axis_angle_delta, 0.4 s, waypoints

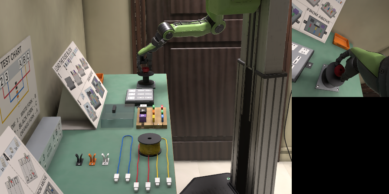R 352 -317 893, -1 0 -100, 87 -49 0, 10, tips -6 29 124, 34 63 126, 7 45 70, -10 41 62. Base. Camera 792 1608 1527, -21 -91 -37, -97 23 -2

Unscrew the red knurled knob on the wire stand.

position: 0.0 0.0 0.0; gripper: 2.4; thumb: 2.0 -0.9 0.0; index: -1.8 0.9 0.0; middle: 0.0 0.0 0.0; ring: 0.0 0.0 0.0
base: 0.0 0.0 0.0
